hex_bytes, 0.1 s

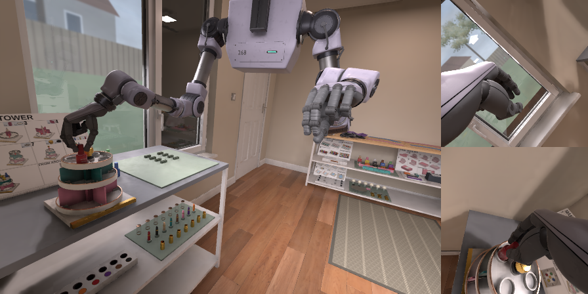R -400 176 584, -4 100 -8, -89 -7 -46, 11, tips 15 33 125, 21 58 126, 5 60 125, -12 43 56, -28 40 50. L 187 55 388, -33 82 -47, 69 54 48, 15, tips 15 -32 124, 22 -62 125, 5 -62 125, -11 -40 66, -27 -38 60. Base. Camera 390, 2 24 97, 100 -8 0

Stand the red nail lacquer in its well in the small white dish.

800800800800800800B958007CB80C80085180180084580E7FE7EC8408007F3834800800800800800800D6B800800800800800800800800800800800800800800800800800800
